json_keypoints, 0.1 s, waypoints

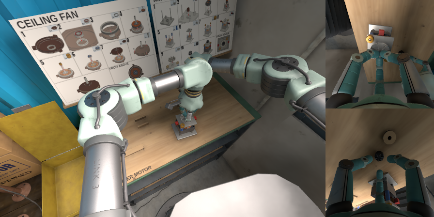R 622 -91 69, 0 0 -100, -87 -49 0, 40, tips 0 -28 147, 24 14 146, -25 14 147. L 496 -33 150, 1 -1 -100, 76 66 0, 3, tips 0 10 146, 8 -4 145, -8 -5 145. Base. Camera 186 145 683, 56 -13 -82, -24 -97 -1
{"right": {"points": [622.4, -91.6, 189.2, 648.4, -76.3, 69.2, 596.0, -105.7, 69.2], "thumb": [0.0, -27.7, 146.7], "index": [24.1, 14.2, 146.4], "middle": [-24.8, 14.3, 146.9]}, "left": {"points": [494.9, -32.2, 270.1, 504.8, -25.8, 150.1, 487.7, -40.6, 150.0], "thumb": [0.0, 9.9, 145.8], "index": [7.8, -4.1, 144.8], "middle": [-7.9, -4.9, 145.0]}, "base": [0.0, 0.0, 0.000]}

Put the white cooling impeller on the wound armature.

{"right": {"points": [623.5, -92.6, 185.3, 650.3, -76.9, 65.5, 597.9, -106.2, 65.0], "thumb": [0.0, -28.1, 146.7], "index": [23.9, 14.2, 146.4], "middle": [-24.7, 14.1, 147.0]}, "left": {"points": [495.8, -32.7, 260.1, 503.7, -26.6, 140.1, 488.6, -39.7, 140.1], "thumb": [0.0, 7.4, 144.3], "index": [4.3, -2.6, 143.3], "middle": [-4.9, -2.4, 143.5]}, "base": [0.5, 0.1, 0.000]}
